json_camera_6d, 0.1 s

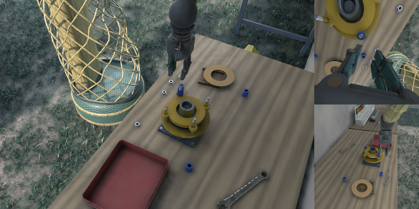R 78 -125 938, 0 64 77, -91 -32 27, 36. Camera 815, 0 -64 -77
{"arm": {"position": [0.078, -0.125, 0.938], "rotation": [-0.421, 0.700, -0.577, -0.907, -0.324, 0.270], "gripper": 0.036}}

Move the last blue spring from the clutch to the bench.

{"arm": {"position": [0.084, -0.104, 0.913], "rotation": [-0.642, 0.593, -0.487, -0.767, -0.494, 0.410], "gripper": 0.036}}
